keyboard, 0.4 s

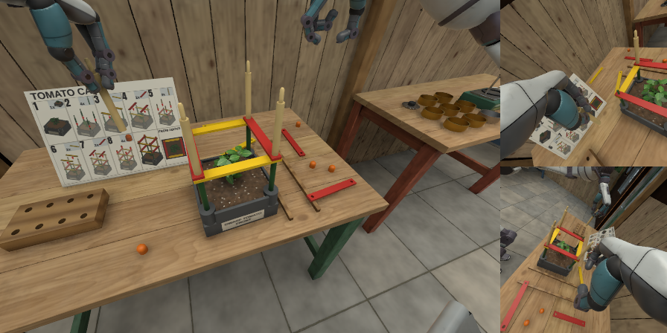R 181 103 534, 0 100 0, -98 0 -22, 24, tips 24 28 133, 25 89 135, 9 55 92. L -288 133 379, 0 100 -1, -16 -1 -99, 3, tips 21 -46 153, 34 -65 154, 9 -73 154. Base. Head -32 43. Camera 497, 0 68 73, 100 0 0

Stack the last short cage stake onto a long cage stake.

R> x1 L> d81 r23 w35 x3
